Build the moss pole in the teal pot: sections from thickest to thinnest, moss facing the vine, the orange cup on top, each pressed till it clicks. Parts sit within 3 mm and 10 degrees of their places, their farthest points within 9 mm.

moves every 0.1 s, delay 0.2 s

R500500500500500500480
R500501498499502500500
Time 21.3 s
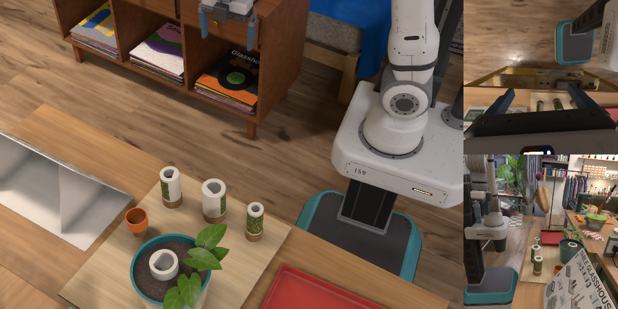C549 R499706519501600500591500459110e583617495

R499503496498506501500
R499506492497511501500
R499508489496514501500
R499510486495516500500
R499511486495518500500
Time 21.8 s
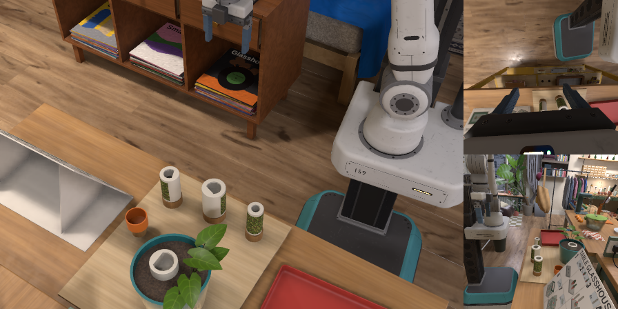C549 R499708517500600497587499450090e583617495

R499511486494519500500
R499510486494519500500
R498510486494519499500
R498511486494519499500
R499511486494519498500
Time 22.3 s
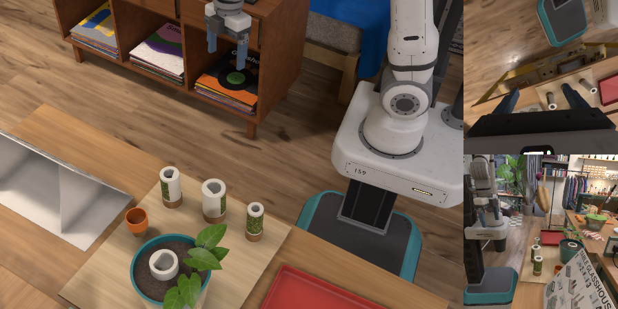C549 R498713510497599488566493425090e582617495

R499510486494519498500
R499510486494519498500
R499511486494519498500
R499510486494519497500
R498510486494519497500
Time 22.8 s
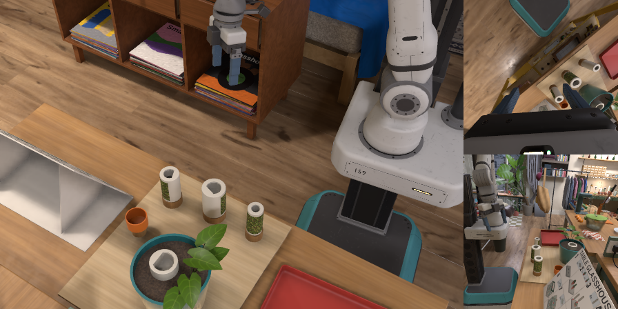C549 R498718503495598480540484410090e580617495

R498510486494519497500
R499510486493518496500
R499510486493518496500
R499511486493518495500
R499510486494518495500
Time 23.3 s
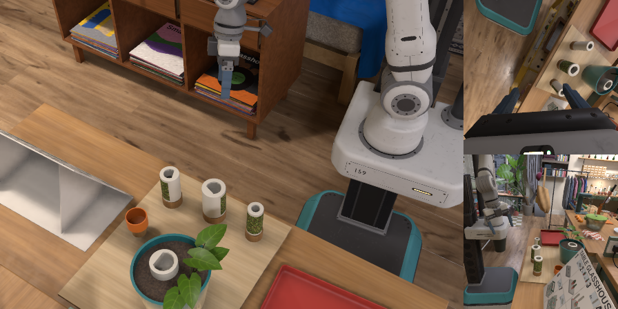C549 R497724496493595471504471404090e578618495

R499510486493518495500
R499510486493518495500
R499510487493518495500
R498510487493517494500
R499510486493517493500
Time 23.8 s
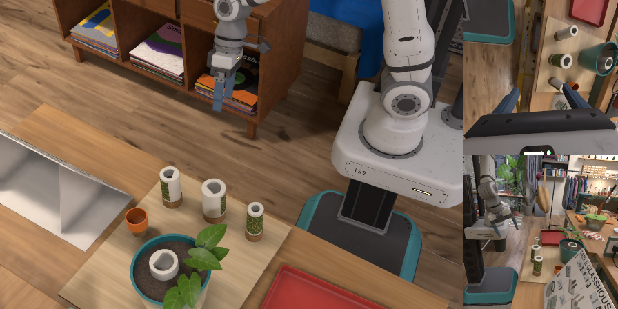C549 R497729489490592463471462412090e575619495

R498510486493517493500
R499510486493517494500
R499510486493517493500
R499510486492517493500
R498510486492517492500
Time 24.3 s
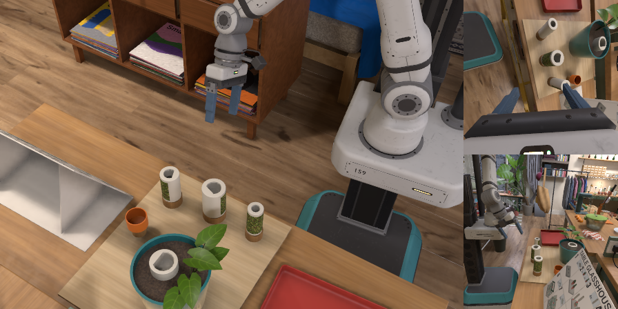C549 R496734482489589456445458428090e571620495

R499510486492516492500
R499510486493516491500
R499509486493516491500
R499510487492516491500
R499510487492516491500
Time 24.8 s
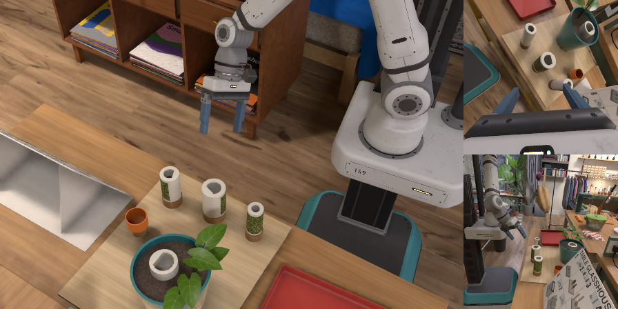C549 R495740474487584448419461457090e566622495

R499510487492516491500
R499510486492516490500
R499510486492515490500
R498509486492515490500
R498509486492515489500
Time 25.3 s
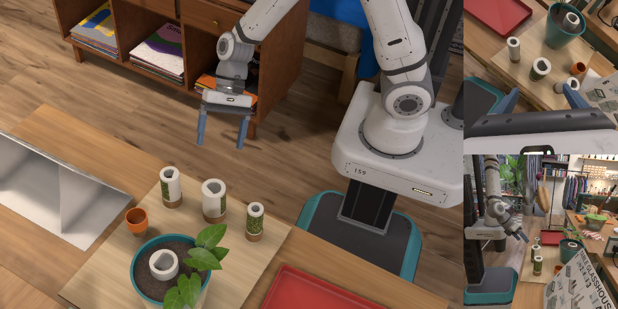C549 R495745467485579440405472487090e561624495

R499509487492515489500
R499510487492514489500
R499509487492513490500
R499508489494510492500
R499505493496507495500
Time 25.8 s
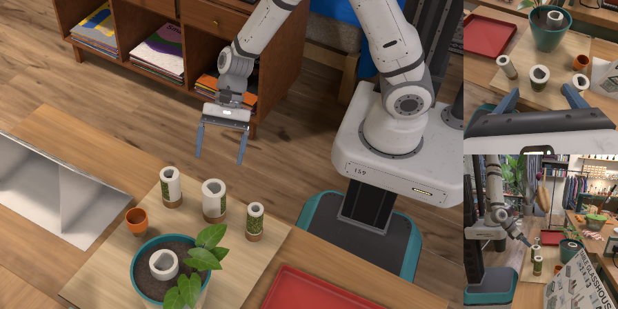C549 R494749461483574435401489513090e554628494

R500503496497504497500
R500502498498502498500
hold
hold
R500500499
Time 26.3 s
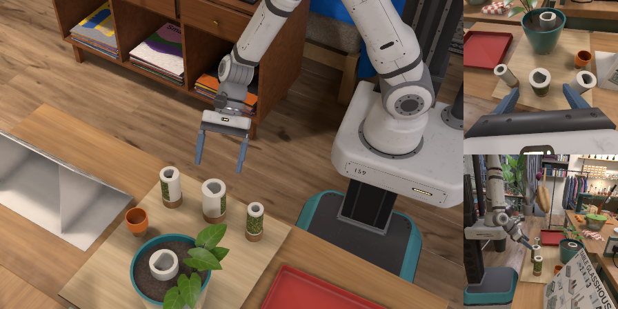C549 R494752458483571431403500525090e551630493

R499507492
R497515484
R494523476
R493526474500501500460
R495523477500501500460
R497517484500500500460
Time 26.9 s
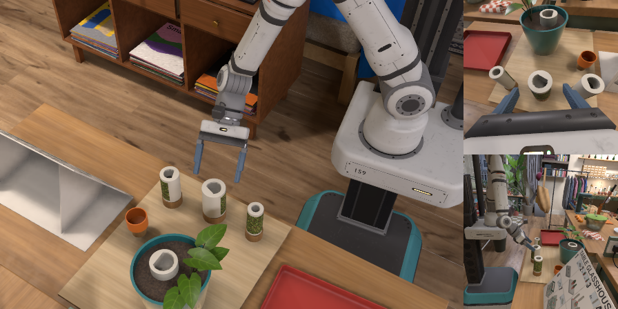C549 R493757452483571431403500525090e546633490

R498508492500500500460
R499502497500500500460
R500500500500500500460
R500500500500500500460
R500500500500500500490
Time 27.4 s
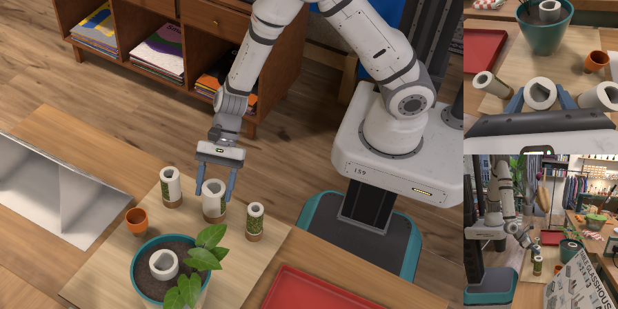C549 R491765445482571432403500525058e539638486

R500500500500500500490
R500500500500500500490
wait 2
R500489500
R500478500
R500468498500502500500
R500466495500505500500
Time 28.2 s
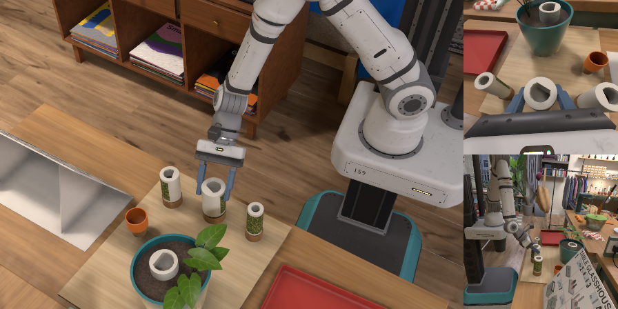C549 R491762445483571432403500525057e540637486

R499468490501510498500
R499474485502514495500
R498479482504517494500
R498482481505518494500
R498483482505519496500
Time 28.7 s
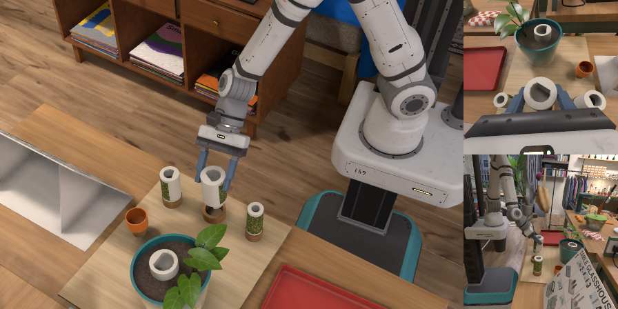C549 R491748440475573437408504540057e555627484

R498484482505519497500
R497484482505519499500
R497483481504520500500
R497483481503520502500
R497482481502520504500
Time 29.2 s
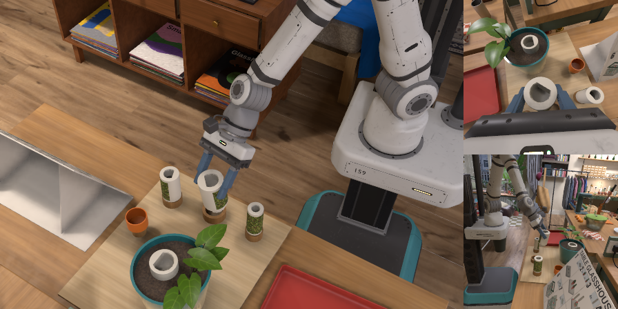C549 R489740431461580455427503568057e568622477

R497482482500519505500
R498482482498519506500
R498483482496519506500
R497483482495517507500
R498487487496513506500
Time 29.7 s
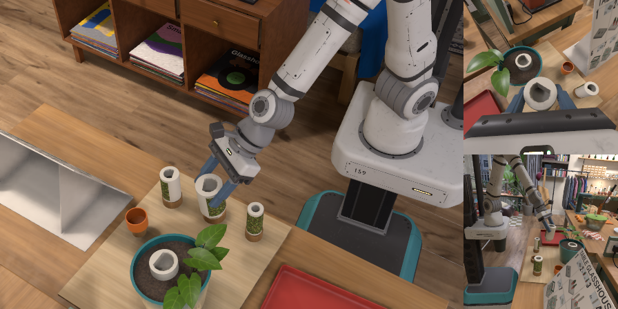C549 R488731422442577473455498589057e577619473

R499491492497509503500
R499495496498505502500
R499497497499503501500
R500499499
hold
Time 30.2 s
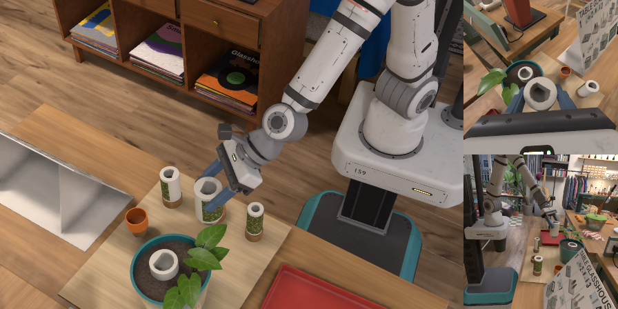C549 R487726416433571480471500596057e580619469

hold
R492500493500502500500
R483500484501504500500
R473501474501506500500
R467500468500506500500
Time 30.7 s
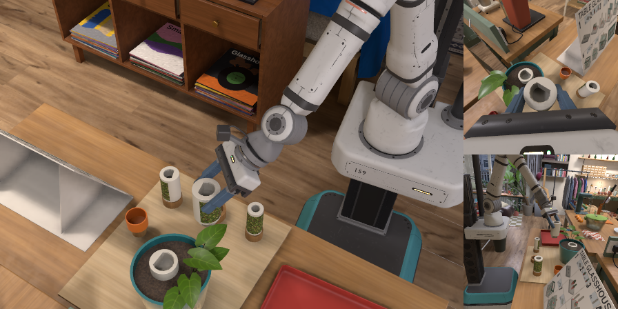C549 R485726415432571482474500597057e579620468

R464499466500507501500
R464500466500507501500
R470504471500507500500
R477508479500505500500
R487511489
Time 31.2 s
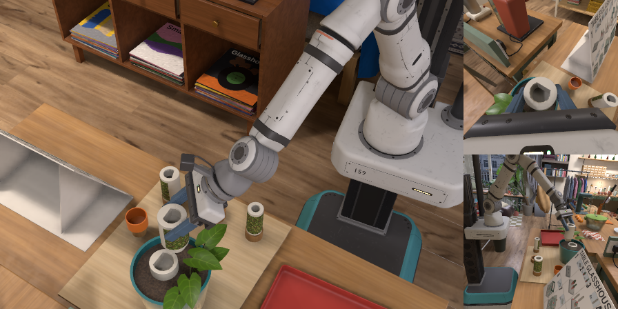C549 R468726398430571491486499599057e567628455

R495512496
R500513499
R501512500
R501508500
hold
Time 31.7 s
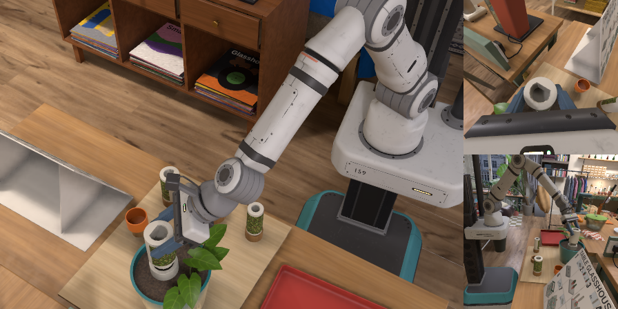C549 R464733394430571493489499599057e560634448

hold
hold
hold
R500504500
R500508500
R500510501
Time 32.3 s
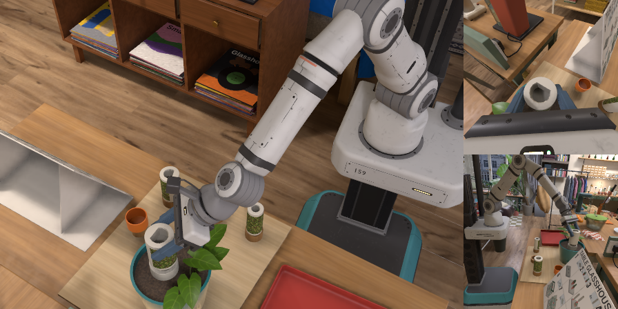C549 R464734394430571493489499599057e559635447

R501509501
R501509501500501499500
R502512501501501498500
R502515502502500497500
R503518502502500497500
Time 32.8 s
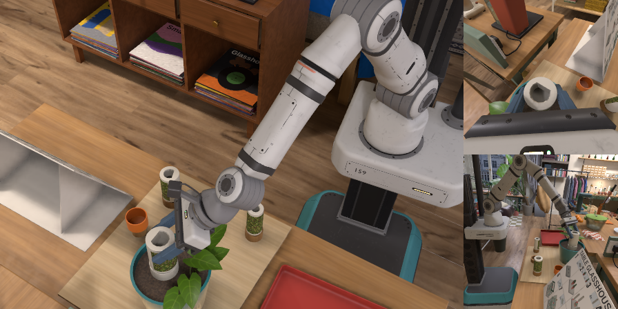C549 R464737394430571493490499599057e558636446

R503519502
hold
R502512502501500498500
R501505501501500499500
R500501501500500500500
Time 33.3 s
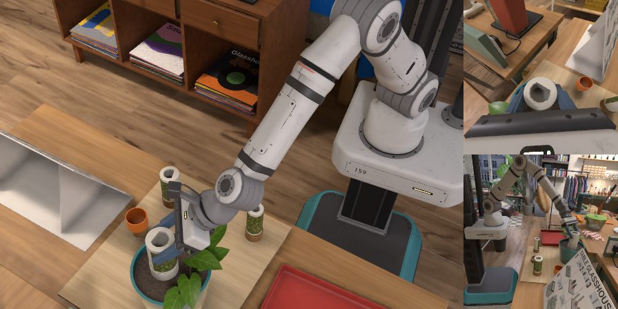C549 R464737394430571493490499599057e558637446

R500498500
hold
hold
R500499500500500500516
hold
R501499501
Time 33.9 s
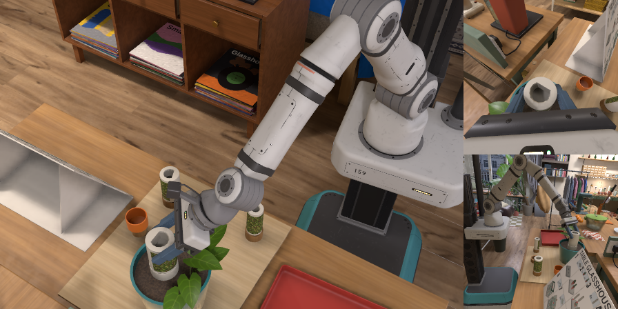C549 R464737394430571493490499599057e558636446

R503498501
R509492501
R515484502500500500506
R522474508500503501500
R525469515500506501500
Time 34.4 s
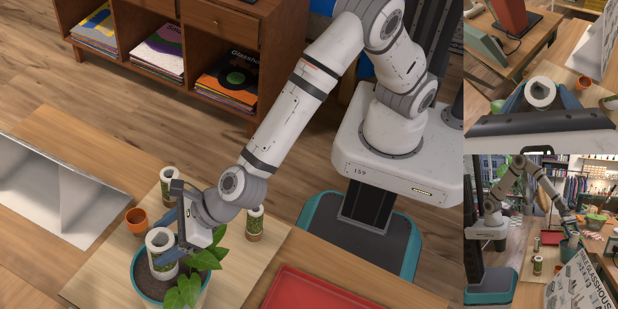C549 R466735394430571493489499599078e559635447

R519469524499510502500
R509475532499514503500
R500482536499518503500
R497488536500519503500
R497495536500519504500
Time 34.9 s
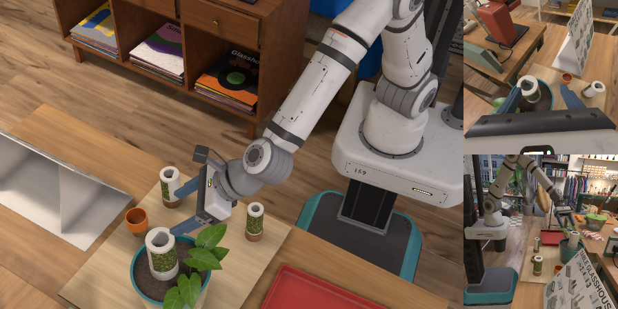C549 R474721405427568504506500600079e570627455

R497504537501520504500
R497513537501520503500
R497520537502520502500
R497526537502520502500
R498531536502520502500
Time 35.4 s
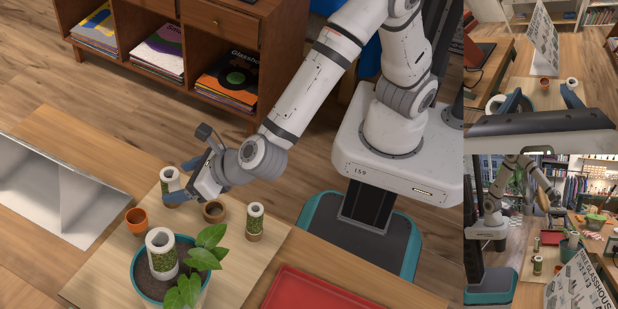C549 R473721422428564527536501593079e569627456

R498536536502519502500
R498539535503518502500
R499540534503516502500
R499539530502515501500
R500529522501511501500
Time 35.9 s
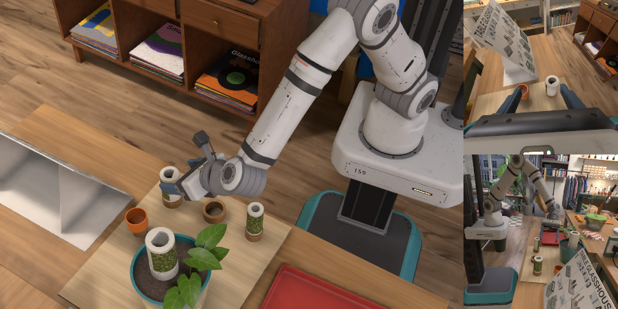C549 R471739442440559554567500574079e557635450

R499519514501507501500
R500510507501504501500
R500505504
R500502502
hold
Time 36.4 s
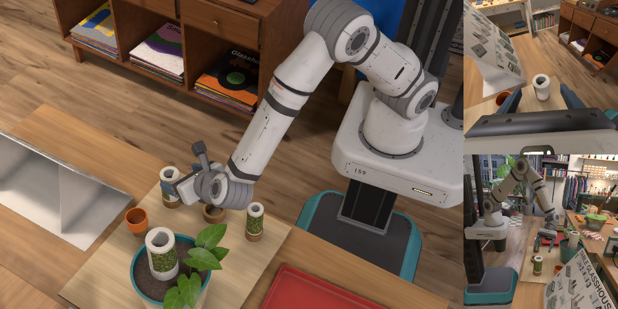C549 R471751451448557564577500564079e548643447

hold
hold
R495508506
R490517513
R484525520
R483527521500500500460
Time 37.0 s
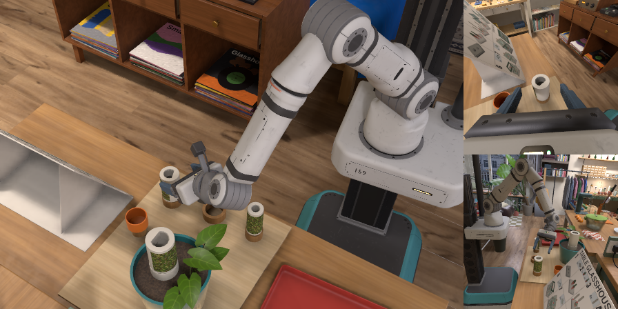C549 R470753453448557564577500564079e547644447

R485523519500500500460
R489517513500500500460
R494508507500500500460
R499503503500500500460
R500500500500500500460
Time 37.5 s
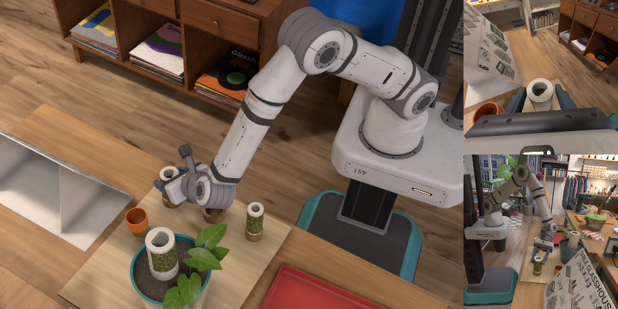C549 R463764461448557564577499563054e537652449

R501500500500500500490
R500500500500500500490
R500500500500500500490
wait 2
R500489500
R500478500
